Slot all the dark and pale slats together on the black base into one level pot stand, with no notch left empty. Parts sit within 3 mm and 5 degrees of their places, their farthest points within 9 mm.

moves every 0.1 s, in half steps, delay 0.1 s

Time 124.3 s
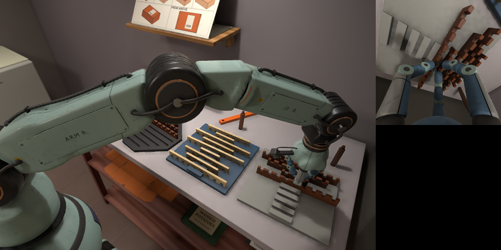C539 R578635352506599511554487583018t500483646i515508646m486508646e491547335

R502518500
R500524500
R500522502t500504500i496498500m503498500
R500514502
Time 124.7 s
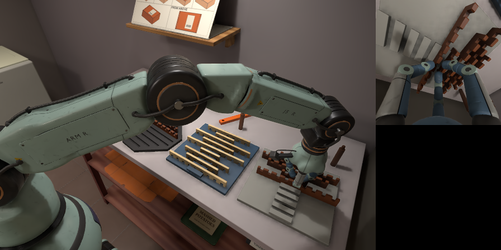C539 R578638352506599511554488583018t500483646i515508646m486508646e492550335

R500506500t500504500m504498500
Rt500504500i496498500m504498500
Rt500499500i496497500m504498500
Ri496497500m499500500
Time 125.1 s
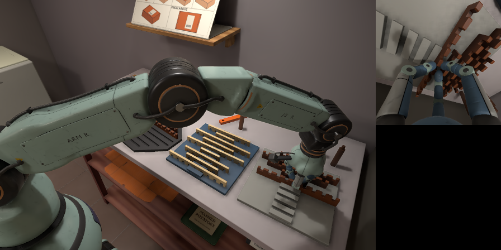C539 R578640352506599511554487583010t500487647i511507647m489507647e492550335

Ri495496500
Ri495496500
Rt500502499i497498498m503498499
Rt500506498i494496495m508495497
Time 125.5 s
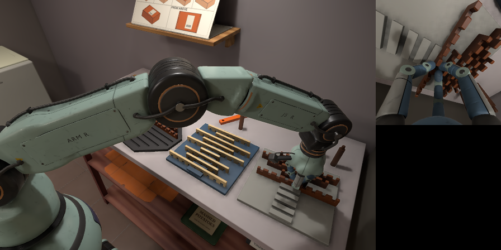C539 R578640352506599511554487583009t500484647i507505648m489507647e492550335

Rt500510496i490493492m512493494
R500498500t500510495i490493492m511493493
R500486500i489493493
R496472503t500510496m510494494
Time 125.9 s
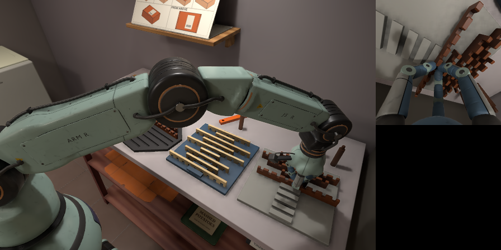C539 R578639352506599511554487583003t500486646i505504646m493504645e492549335

R484458511t500509496i490493493
R464452522500502500500
R439464539498504500500
R415484554498504502500
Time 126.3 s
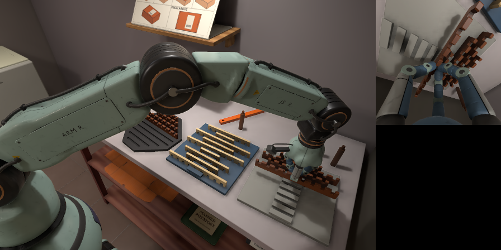C539 R573630355507599511555487583002t500486646i505504646m493504645e486536338

R401496565498504502500
R396500568496504503500
R392502569497504505500
R392502569497504505500
